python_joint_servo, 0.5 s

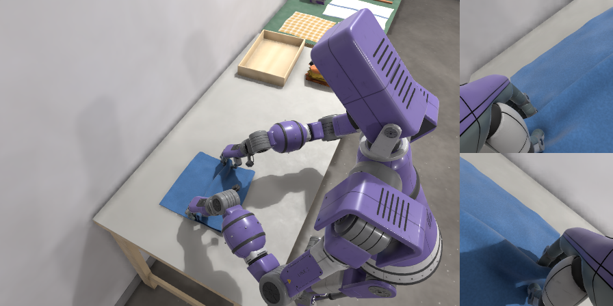R joints 44 28 -46 99 10 -71 48, 505 -117 19, 0 0 -100, 100 0 0, 5, tips 17 45 117, 20 64 123, 4 66 122, -13 73 122. L joints 37 23 -33 99 8 -71 36, 506 128 18, 0 0 -100, -100 0 0, 3, tips 17 -46 117, 21 -63 122, 4 -66 122, -13 -74 122. Torso joints 483. Base. Camera 167 597 1091, 27 -56 -78, -90 -43 0
right.servo_j([0.766, 0.492, -0.796, 1.736, 0.178, -1.236, 0.837])
right.gripper.move(0.005)
right.move_thumb(0.017, 0.045, 0.117)
right.move_index(0.020, 0.064, 0.123)
right.move_middle(0.004, 0.066, 0.122)
right.move_ring(-0.013, 0.073, 0.122)
left.servo_j([0.648, 0.394, -0.583, 1.735, 0.136, -1.243, 0.636])
left.gripper.move(0.003)
left.move_thumb(0.017, -0.046, 0.117)
left.move_index(0.021, -0.063, 0.122)
left.move_middle(0.004, -0.066, 0.122)
left.move_ring(-0.013, -0.074, 0.122)
torso.move(0.483)
base.move(0.000, 0.000, 0.000)

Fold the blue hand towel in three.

right.servo_j([0.748, 0.502, -0.795, 1.766, 0.170, -1.246, 0.846])
right.gripper.move(0.012)
right.move_thumb(0.016, 0.034, 0.123)
right.move_index(0.021, 0.061, 0.124)
right.move_middle(0.004, 0.063, 0.124)
right.move_ring(-0.013, 0.060, 0.122)
left.servo_j([0.628, 0.401, -0.582, 1.764, 0.129, -1.251, 0.643])
left.gripper.move(0.011)
left.move_thumb(0.016, -0.035, 0.123)
left.move_index(0.021, -0.060, 0.124)
left.move_middle(0.004, -0.063, 0.124)
left.move_ring(-0.013, -0.059, 0.122)
